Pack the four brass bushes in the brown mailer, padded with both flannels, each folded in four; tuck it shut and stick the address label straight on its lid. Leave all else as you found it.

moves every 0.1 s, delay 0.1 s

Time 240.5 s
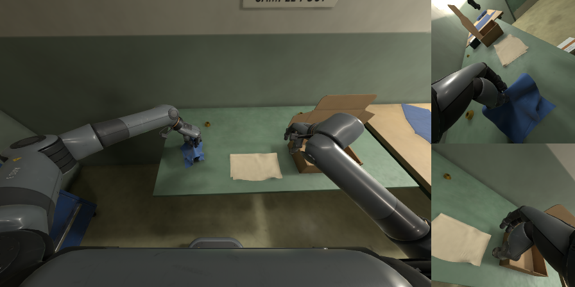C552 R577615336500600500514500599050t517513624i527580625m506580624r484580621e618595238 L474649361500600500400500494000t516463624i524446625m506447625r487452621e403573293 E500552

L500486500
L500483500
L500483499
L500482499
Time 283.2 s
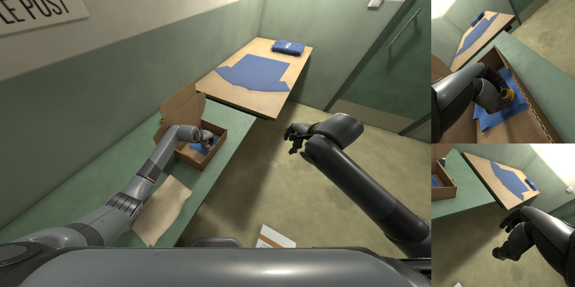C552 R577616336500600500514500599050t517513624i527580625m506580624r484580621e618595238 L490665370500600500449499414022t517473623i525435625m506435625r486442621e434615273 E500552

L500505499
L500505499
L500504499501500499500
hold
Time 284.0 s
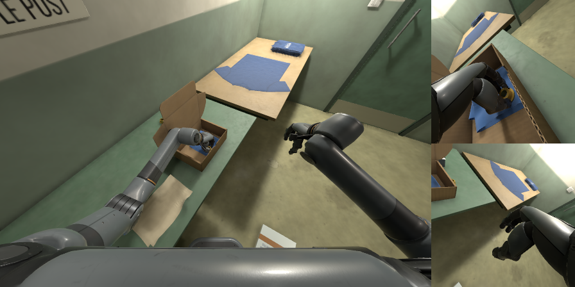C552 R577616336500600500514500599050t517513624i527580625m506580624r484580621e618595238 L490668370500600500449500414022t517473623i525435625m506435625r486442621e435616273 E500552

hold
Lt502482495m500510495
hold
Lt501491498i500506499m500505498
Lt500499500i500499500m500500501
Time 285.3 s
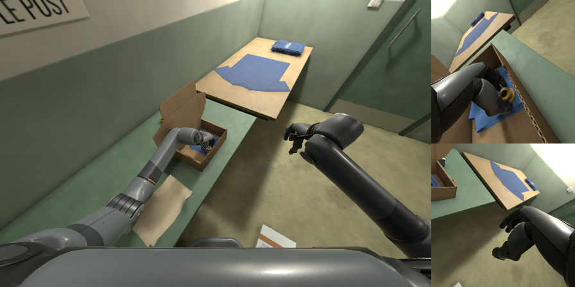C552 R577616336500600500514500599050t517513624i527580625m506580624r484580621e618595238 L490668370500600500449500414041t516483624i526425625m506425625r485429621e435616273 E500552

Lm500499499
hold
hold
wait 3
L500488499t500503500i500497499m500497500r500497500
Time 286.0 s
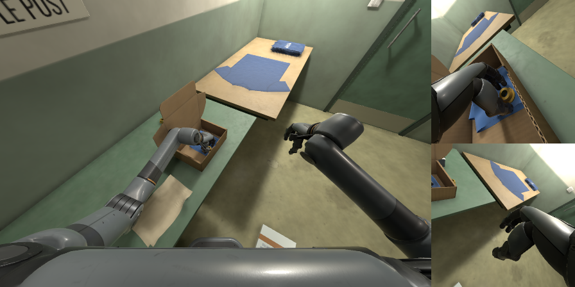C552 R577616336500600500514500599050t517513624i527580625m506580624r484580621e618595238 L490668370500600500449500414044t516484624i526423625m506423624r485423621e435616273 E500552

L500476498
L500470498
L500468497i500499500
L497466493
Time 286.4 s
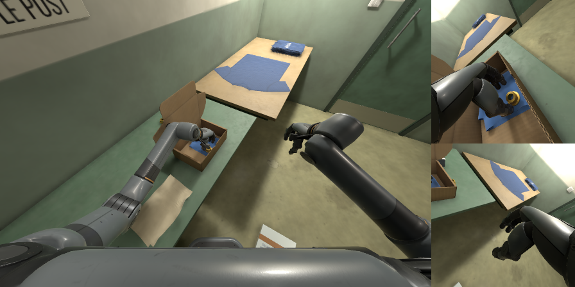C552 R577616336500600500514500599050t517513624i527580625m506580624r484580621e618595238 L490658369500600500449500414050t516486624i527420624m506420624r484420621e433615273 E500552

L493466486
L486472476
L481479467
L477487461
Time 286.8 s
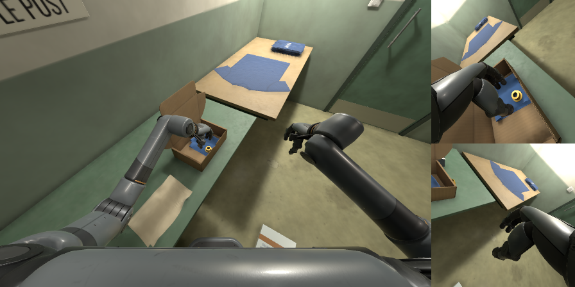C552 R577616336500600500514500599050t517513624i527580625m506580624r484580621e618595237 L486645361500600501449501414050t516487624i527420624m506420624r484420621e428615269 E500552

L475493459
L475498458
L476500460e489507457
L477501462e494506456
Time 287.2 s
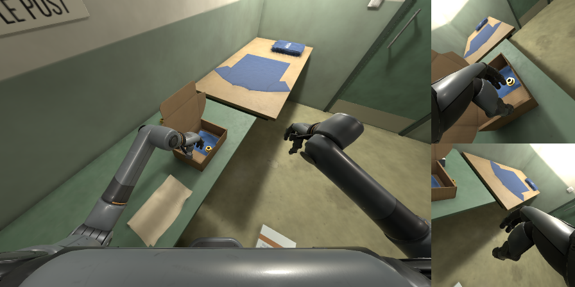C552 R577616336500600500514500599050t517513624i527580625m506580624r484580621e618595238 L476641343500600501449501414050t516487624i527420624m506420624r484420621e418618254 E500552

L478501464e493502459
L480501468e500502461
L482501471e503501464
L484500474e499497468
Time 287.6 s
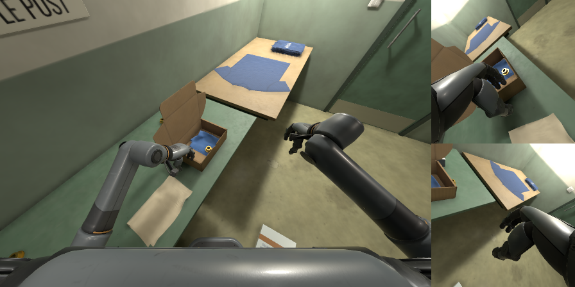C552 R577615336500600500514500599050t517513624i527580625m506580624r484580621e618595238 L467641328500600501449501414050t516487624i527420624m506420624r484420621e416620235 E500552

L487500478
L492501487
L497501495
hold
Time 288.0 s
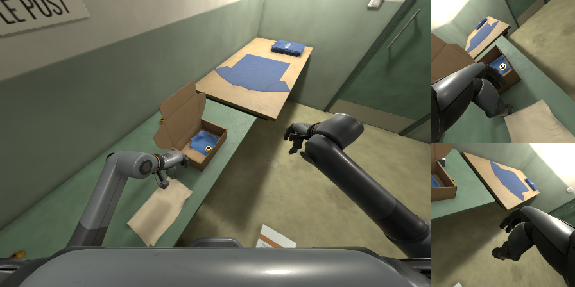C552 R577616336500600500514500599050t517513624i527580625m506580624r484580621e618595238 L462642321500600501449501414050t516487624i527420624m506420624r484420621e416618224 E500552

hold
L489503497t501503500i500497500m500497500r500497500
L478506492
L473507490
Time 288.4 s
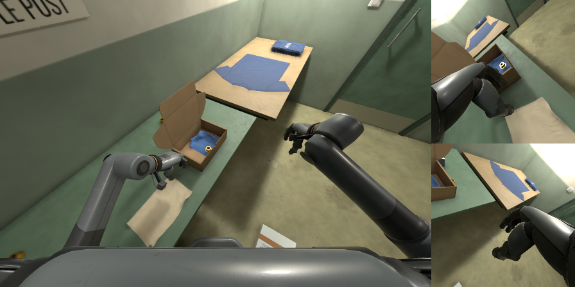C552 R576616336500600500514500599050t517513624i527580625m506580624r484580621e618595237 L459643319500600500449500414053t517488624i527419624m506419624r484419621e415618222 E500552

L472507490499501500500t500501500
L472508491
L472508491
L470508490
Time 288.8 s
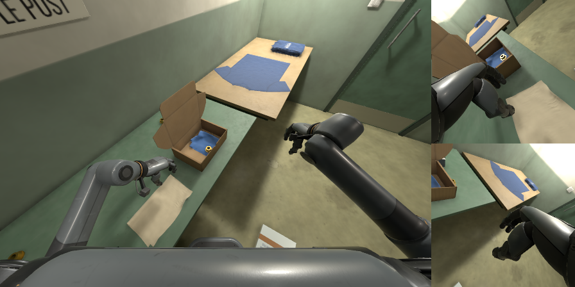C552 R577616336500600500514500599050t517513624i527580625m506580624r484580621e618595238 L447646315500600499448500414056t517489624i527417624m506417624r484417621e412614214 E500552

L467507489500499500500
L465506489500498500500
L463506489500496500500
L461505490500494500500
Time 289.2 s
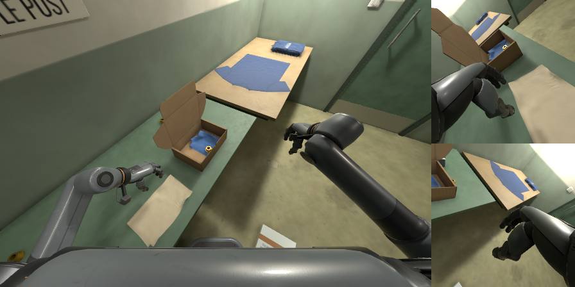C552 R577616336500600500514500599050t517513624i527580625m506580624r484580621e618595238 L432649310500600500450500413056t517490624i527417624m506417624r484417621e410610206 E500552

L460504490500493501500
L458503489500493501500
L455502489500492500500
L453502489500492500500
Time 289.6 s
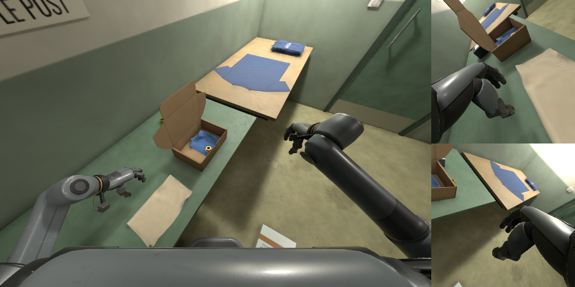C552 R577616336500600500514500599050t517513624i527580625m506580624r484580621e618595238 L414650305500600500459500409056t517490624i527417624m506417624r484417621e410606199 E500552

L452502489500492500500
L452502487499491500500
L452502486499491501500
L452502483500491501500
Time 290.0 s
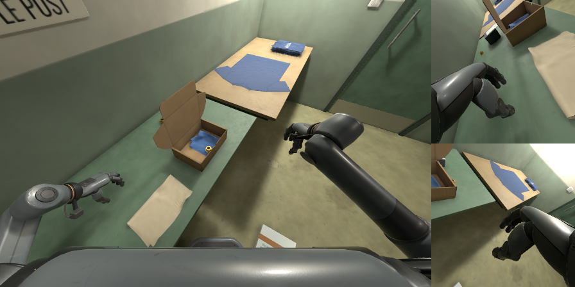C552 R577616336500600500514500599050t517513624i527580625m506580624r484580621e618595238 L393651299501600499472499404056t517490624i527417624m506417624r484417621e410603196 E500552

L453502480500491501500
L454502476500490500500
L456501474500490500500
L458501472500490501500
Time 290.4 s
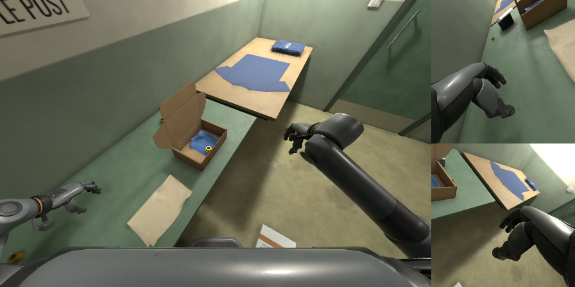C552 R577616336500600500514500599050t517513624i527580625m506580624r484580621e618595238 L372652289501600500486500401056t517490624i527417624m506417624r484417621e409601193 E500552

L459502472500490501500
L460502473500491500500
L461501474500491500500
L463501475500491501500
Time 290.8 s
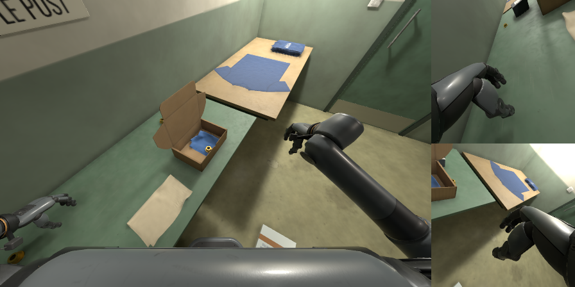C552 R577616336500600500514500599050t517513624i527580625m506580624r484580621e618595238 L354652277501600500500500400056t517490624i527417624m506417624r484417621e410599190 E500552

L465501474499492501500
L468501475499493500500
L469501475500493501500
L472502476500493501500
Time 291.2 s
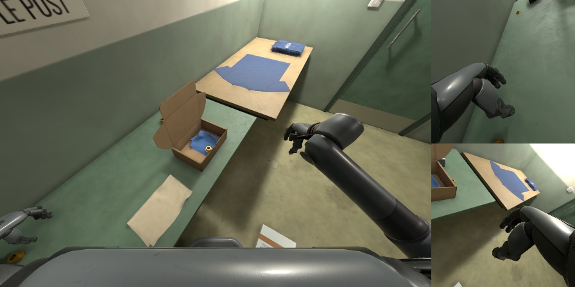C552 R577616336500600500514500599050t517513624i527580625m506580624r484580621e618595238 L340653266500600499512499401056t517490624i527417624m506417624r484417621e408597190 E500552

L474502476500494500500
L475501477500495500500
L477502478499495501500
L478502479499495501500
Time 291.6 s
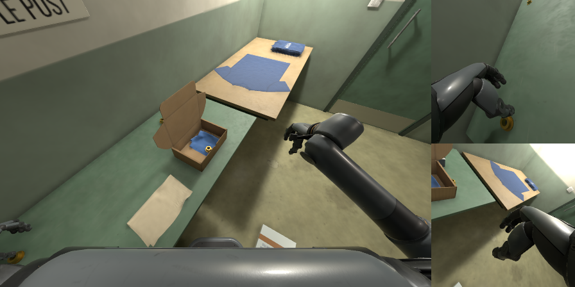C552 R577616336500600500514500599050t517513624i527580625m506580624r484580621e618595238 L328653255500600500521500402056t517490624i527417624m506417624r484417621e406596191 E500552

L479501480500496500500
L480501480500496500500e494500506
L481502481500496500500
L489501489
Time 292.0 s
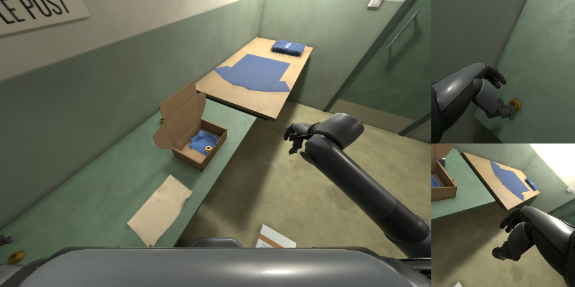C552 R577616336500600500514500599050t517513624i527580625m506580624r484580621e618595238 L319654246500600500527500404056t517490624i527417624m506417624r484417621e403595193 E500552

L496500497499499501500
L500500500
hold
L501501500t500498500i500502500m500502500r500502500
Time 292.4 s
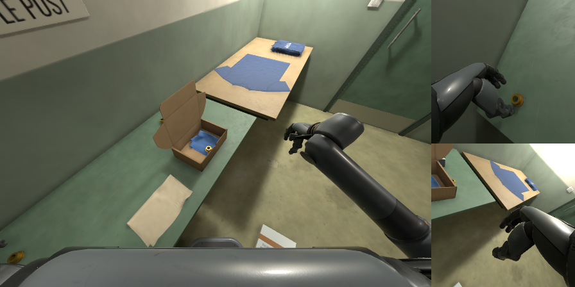C552 R577615336500600500514500599050t517513624i527580625m506580624r484580621e618595238 L317654244500600499529499404056t517490624i527417624m506417624r484417621e402594193 E500552

L500506500t500495500m500501500
L500512501501500500500t500498500m500501500
L500516501
L500518501
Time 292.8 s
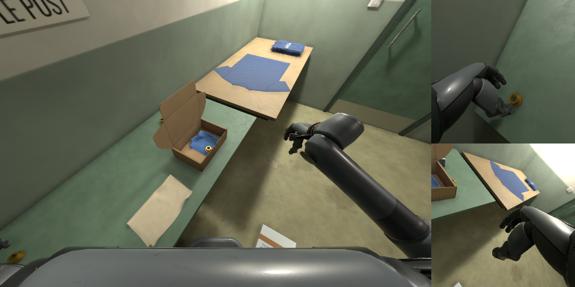C552 R577615336500600500514500599050t517513624i527580625m506580624r484580621e618595238 L317658244500600500529500404051t517487624i527419624m506418624r484419621e402595194 E500552

L500519501500499500500
L500520501
L501518500
L501514500
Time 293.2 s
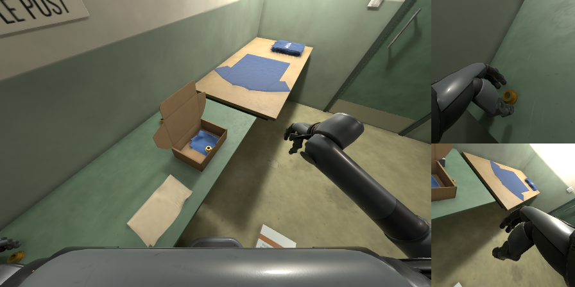C552 R577615336500600500514500599050t517513624i527580625m506580624r484580621e618595238 L318666244500600500530500404052t517487624i527419624m506418624r484419621e402598198 E500552

L500507500
L500502500
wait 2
Lt500495500i499506500m500505500r501506500
Lt500489500i499511500m500511500r501511500
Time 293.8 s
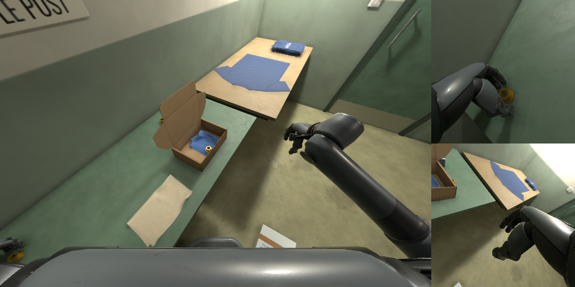C552 R577616336500600500514500599050t517513624i527580625m506580624r484580621e618595238 L318669245500600500530500404052t517487624i527419624m506418624r484419621e402599199 E500552

Lt500489500i499512500m500512500r501512499
Lt500489500i499511500m500512500r501513499
Li500504500r500505500
Lt500493498i500504499m500502499r500504500
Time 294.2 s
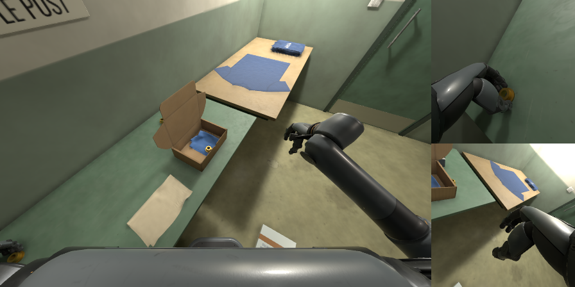C552 R577615336500600500514500599050t517513624i527580625m506580624r484580621e618595238 L318669245500600500530500404028t517476624i525432625m506431624r486432621e402599199 E500552

Lt501483494i499509497m500503498r500502500
Lt503473490i499515495m500506497
Lt503475491i499515495
Lt504476492i499517495m500509498r500502500
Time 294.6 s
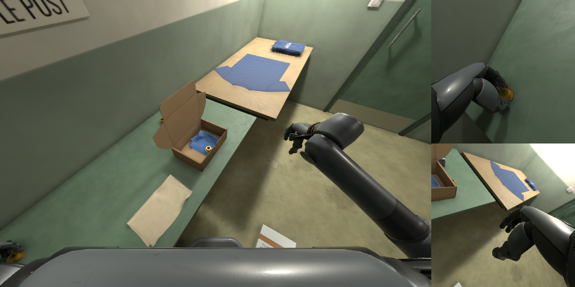C552 R577615336500600500514500599050t517513624i527580625m506580624r484580621e618595238 L318669244500600500530500404021t516470622i525433624m506433624r486436621e402599199 E500552

Lt504476491m500510497r500502500
Lt504475491i498518495m500511497r500502500
hold
L500493500
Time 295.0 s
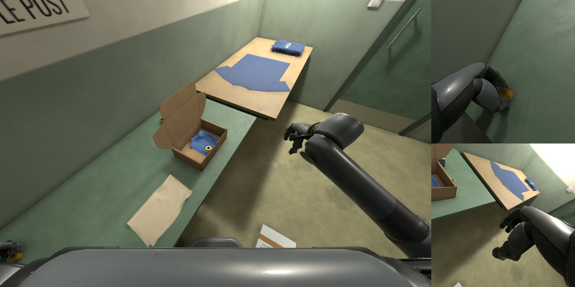C552 R577615336500600500514500599050t517513624i527580625m506580624r484580621e618595238 L318669245500600500530500404020t516470622i525434624m506433624r486438621e402599199 E500552

L499482500t505476492i499516495m500509497
L500474501500501499500t504477492i499515495
L503471503t504479493i499514495m500508497
L508474507500501500500t504480493e504496490
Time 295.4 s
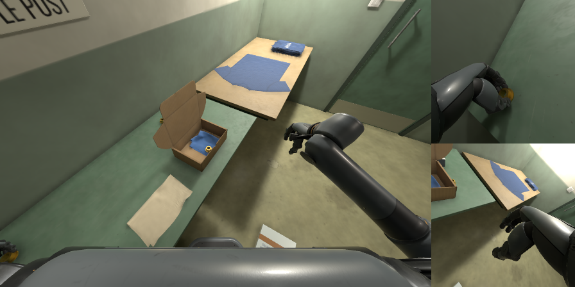C552 R577615336500600500514500599050t517513624i527580625m506580624r484580621e618595238 L318663245500600500529500404020t516471623i525435625m506434624r486439621e402597197 E500552

L514481513500503500500t504481494i499513496m500507497
L519488518501505499500
L522493520501505499500
L523496521500505500500
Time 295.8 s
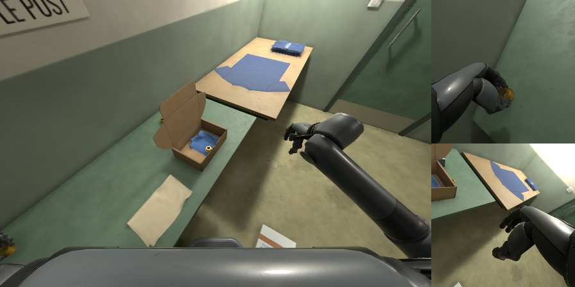C552 R577616336500600500514500599050t517513624i527580625m506580624r484580621e618595238 L323654250500600500525500403021t517471623i525434625m506434624r486439621e404596193 E500552

L524496522500505500500
L526497523500506500500
L527497523500506500500
L527497523500506500500
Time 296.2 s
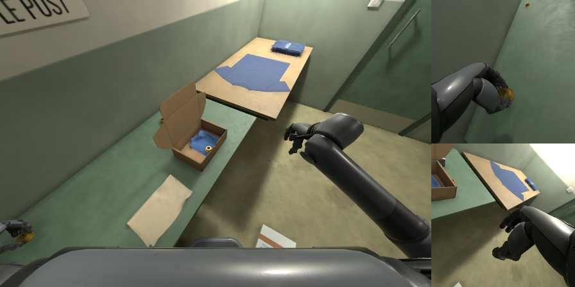C552 R577616336500600500514500599050t517513624i527580625m506580624r484580621e618595238 L333652260500600500517500401021t517471623i525434625m506434624r486439621e407597190 E500552

L529497523500506499500
L531498523501507499500e506505500
L532498523501508500500e506506501
L534498524500508500500
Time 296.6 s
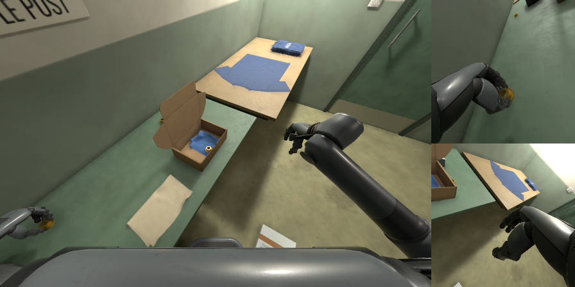C552 R577616336500600500514500599050t517513624i527580625m506580624r484580621e618595238 L346651270500600500507500400021t517471623i525434625m506434624r486439621e409598190 E500552

L535498524500508500500
L537498524500509499500
L537498525500509499500
L538498526501509500500
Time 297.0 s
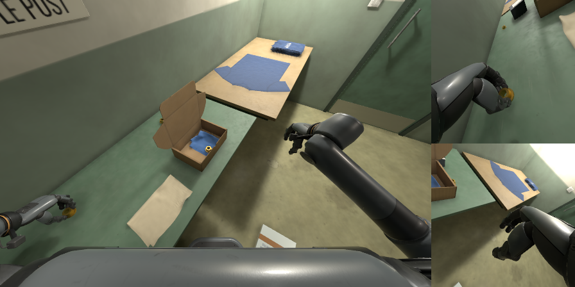C552 R577616336500600500514500599050t517513624i527580625m506580624r484580621e618595238 L361651281500600500495500400021t517471623i525434625m506434624r486439621e410599190 E500552

L539498526501509500500
L541498525500509500500
L543497523500509500500e500506508
L546497519500509499500
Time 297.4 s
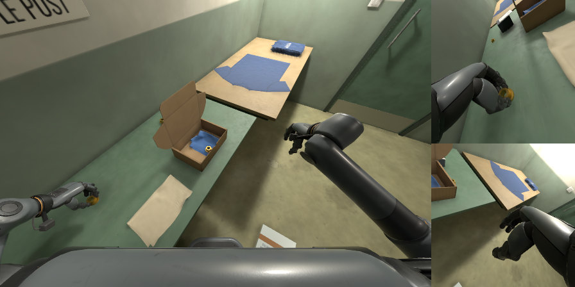C552 R577616336500600500514500599050t517513624i527580625m506580624r484580621e618595238 L378650293500600500481500402021t517471623i525434625m506434624r486439621e409600193 E500552

L548497515500508499500
L549497513500508500500
L551497512501508500500
L551497511501508500500
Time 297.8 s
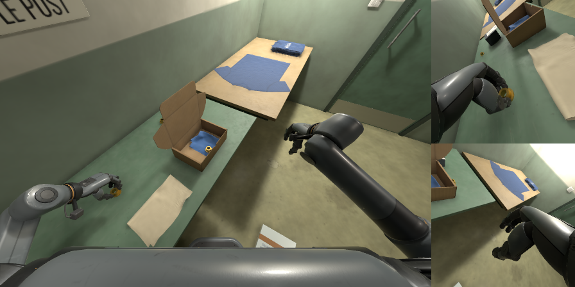C552 R577616336500600500514500599050t517513624i527580625m506580624r484580621e618595238 L399649300500600500469500405021t517471623i525434625m506434624r486439621e409603195 E500552

L550497511500508499500
L550496512500509499500
L550496512500509500500
L550496514500507500500
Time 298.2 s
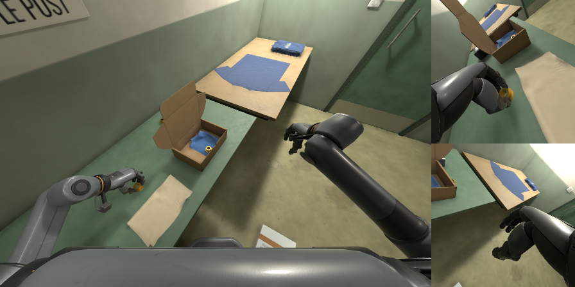C552 R577616336500600500514500599050t517513624i527580625m506580624r484580621e618595238 L421648306500600500457500410021t517471623i525434625m506434624r486439621e410606199 E500552

L548494517500506500500
L545492521500504499500
L542491526500502499500
L539490528
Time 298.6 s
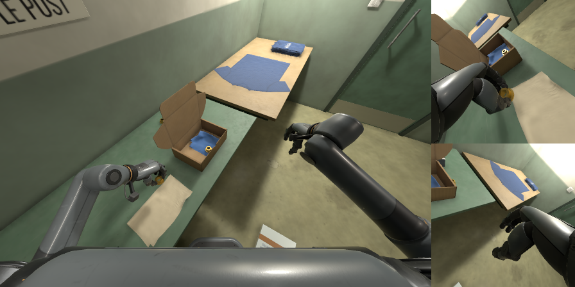C552 R577616336500600500514500599050t517513624i527580625m506580624r484580621e618595238 L442646314500600500449500414021t517471623i525434625m506434624r486439621e410612211 E500552

L538489528
L536489528
L535491529
L532493530501500500500
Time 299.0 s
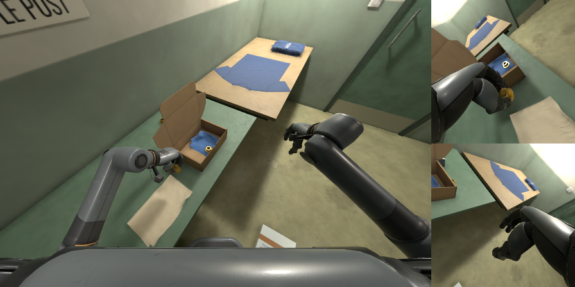C552 R577616336500600500514500599050t517513624i527580625m506580624r484580621e618595238 L459642327501600500449500414021t517471623i525434625m506434624r486439621e414618229 E500552

L529495532502500500500
L526497534502501499500
L524499534502501498500
L522500533502501498500t502481494i499514495
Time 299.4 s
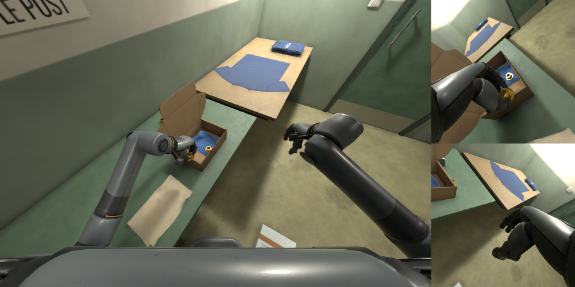C552 R577616336500600500514500599050t517513624i527580625m506580624r484580621e618595238 L472640341501600501448501415021t517471623i525434625m506434624r486439621e421621247 E500552

L521500532502501499500
L520500531503500499500
L519500530503500499500
L519500529502501499500t503479494
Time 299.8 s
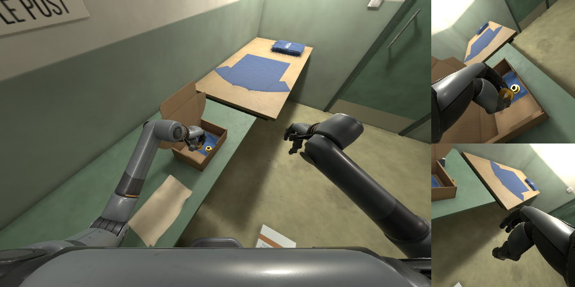C552 R577616336500600500514500599050t517513624i527580625m506580624r484580621e618595238 L482640355503600504447504415021t516472623i525435624m506434624r486439621e428620260 E500552

L518500528502501499500
L517501528
L516503526502500499500
L516507524e507490520
